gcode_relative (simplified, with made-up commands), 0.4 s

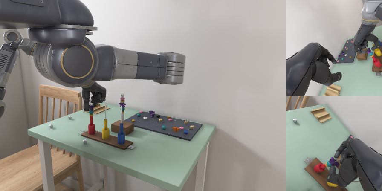R 383 13 113, 2 0 -100, 96 27 2, 13, tips 17 27 107, 17 66 108, 7 44 67, -10 41 59, -22 41 53. L 399 184 242, 25 -36 -90, -51 74 -44, 14, tips 15 -27 125, 15 -68 126, 6 -44 74, -10 -40 66, -22 -39 60. Base. Camera -215 -558 391, 84 47 -26, 49 -87 2

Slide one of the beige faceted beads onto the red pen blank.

T1 G91 G1 X-0.4 Y0.0 Z15.4 A0.0 B0.0 C0.0 S14.6
T1 M100 (middle) 0.0 -0.1 5.2
T1 M100 (ring) 0.1 0.1 2.9
T1 M100 (little) 0.9 -2.1 3.9
T2 G91 G1 X0.0 Y0.0 Z0.0 A0.0 B0.0 C0.0 S13.9
